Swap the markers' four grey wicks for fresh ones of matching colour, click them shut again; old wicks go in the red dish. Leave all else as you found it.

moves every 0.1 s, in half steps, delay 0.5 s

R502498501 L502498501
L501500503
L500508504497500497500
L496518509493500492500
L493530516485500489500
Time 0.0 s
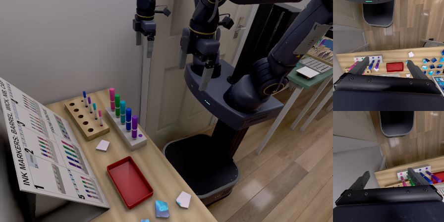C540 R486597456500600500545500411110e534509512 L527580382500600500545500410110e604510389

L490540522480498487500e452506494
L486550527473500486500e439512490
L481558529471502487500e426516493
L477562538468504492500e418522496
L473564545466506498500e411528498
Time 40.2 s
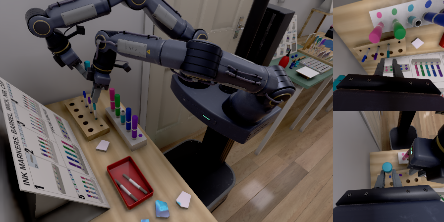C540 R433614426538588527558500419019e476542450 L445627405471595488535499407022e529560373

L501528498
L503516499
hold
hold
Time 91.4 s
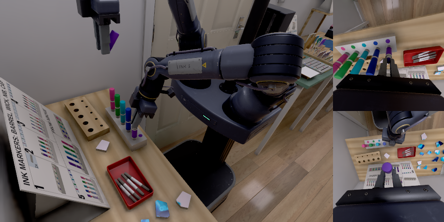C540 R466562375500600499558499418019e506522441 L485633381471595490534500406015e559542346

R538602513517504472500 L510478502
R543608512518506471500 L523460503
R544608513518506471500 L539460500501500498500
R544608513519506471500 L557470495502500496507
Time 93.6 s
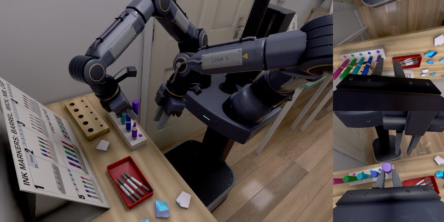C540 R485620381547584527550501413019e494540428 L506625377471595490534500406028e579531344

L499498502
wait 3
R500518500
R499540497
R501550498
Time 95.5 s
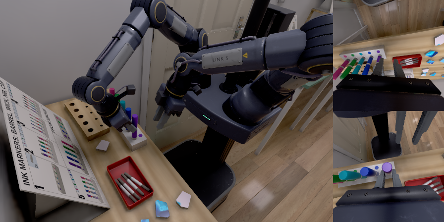C540 R485635380547584528550501413019e491548424 L506625378471595490534500406028e578531344

R501446503
R502452501e512484503
R502474501
R502496501
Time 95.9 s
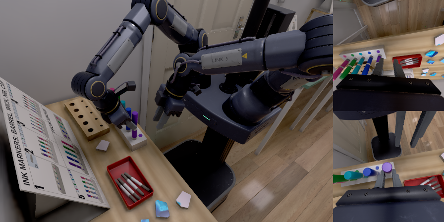C540 R485630380547584527550501413019e492546425 L506626378471595490534500406028e578531344

hold
hold
hold
hold
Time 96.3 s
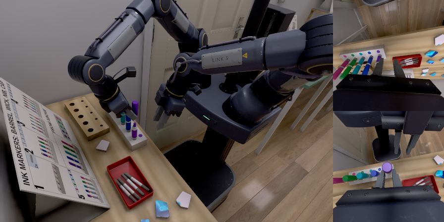C540 R485619380547584527550500413019e494540427 L506625378471595490534500406028e578531344

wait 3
R501520503
R502540505
R501552503
R502550501
R501542503
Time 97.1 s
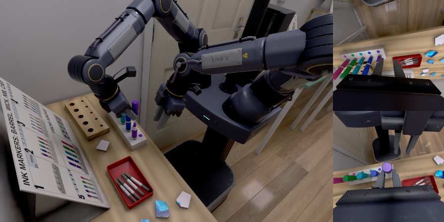C540 R485620380547584527550501413019e494541427 L506626378471595490534500406028e578531344

R501530503
R501524503
R502516501
R502508501
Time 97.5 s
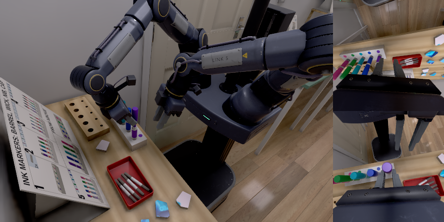C540 R485629380547584528550501413019e493544425 L506626378471595490534500406028e578531344

hold
hold
hold
hold
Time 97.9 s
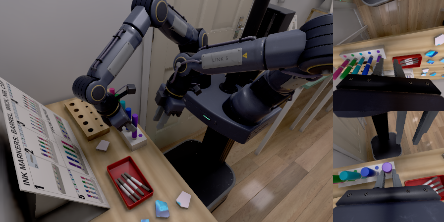C540 R485636380547584527550501413019e492547424 L506625378471595490534500406028e578531344

R501504503
R501508503
R501510503
R500512500
hold
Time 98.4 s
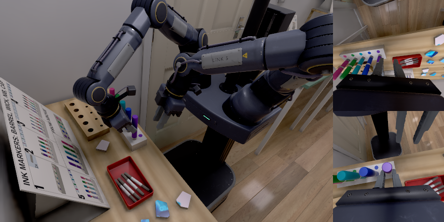C540 R485636380547584527550501413019e492548423 L506626378471595490534500406028e578531344

R502510501
R502506501
R502502501497500501514
R502500501497500501509
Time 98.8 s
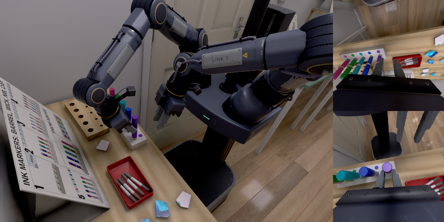C540 R485637381547584528550501413019e492548423 L506625378471595490534500406028e578531344

hold
hold
hold
hold
R501492503
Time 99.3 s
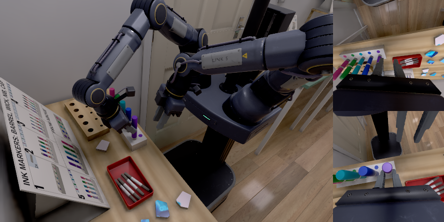C540 R485637380547584528550501413019e491549423 L506626378471595490534500406028e578531344

R501464503
R501432503
R504410502499500502500
R503406503498500505522
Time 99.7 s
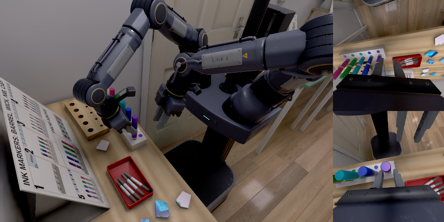C540 R485637380547584527550500413028e491548423 L506625378471595490534500406028e578531344

R507416508493500515500
R512428512488500523500
R515438511484500526500
R511452509488500523500
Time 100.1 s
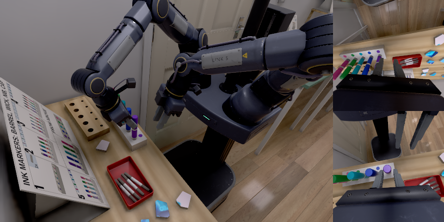C540 R485627380547584527550500413028e493544425 L506625378471595490534500406028e578531344

R506474505494500513500
R501490503
R499498502
hold
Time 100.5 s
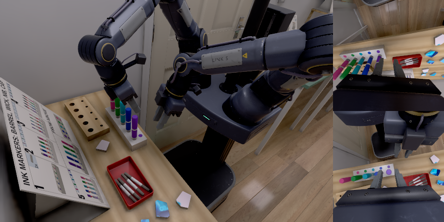C540 R487610382536591521550500413042e499531433 L506626378471595490534500406028e578531344

hold
hold
hold
hold
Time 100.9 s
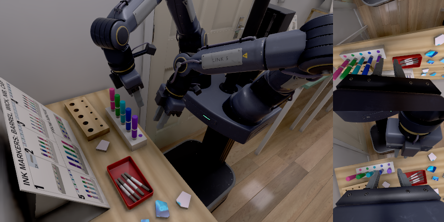C540 R488605382528595517550501413050e504524439 L506626378471595490534500406028e578531344

hold
hold
hold
hold
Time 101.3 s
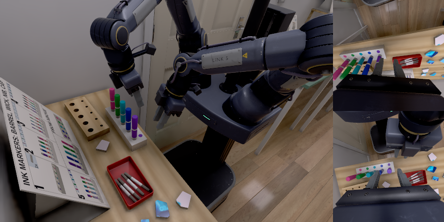C540 R488605383528594517550501413050e504524439 L506626378471595490534500406028e578531344

hold
hold
hold
hold
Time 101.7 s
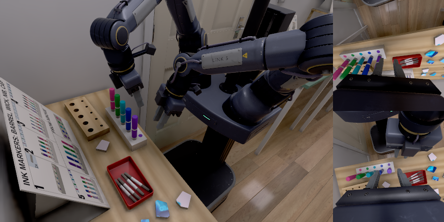C540 R488605383528594517550501413050e504524439 L506626378471595490534500406028e578531344

done
